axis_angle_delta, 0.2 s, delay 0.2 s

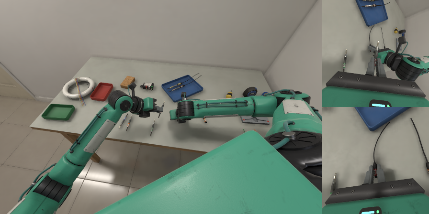R 491 -323 820, 43 -16 -89, -34 -94 0, 11. L 488 -206 953, 0 -75 -66, -52 -56 65, 7. Camera 124 -36 1463, 57 -28 -77, -44 -90 0

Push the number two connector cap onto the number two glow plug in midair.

right position: 0.1 0.0 6.3; rotation: 0.78 -0.42 -0.46 0.6; gripper: 0.0
left position: -0.2 -1.5 -0.5; rotation: -0.98 -0.13 -0.18 0.1; gripper: 0.0
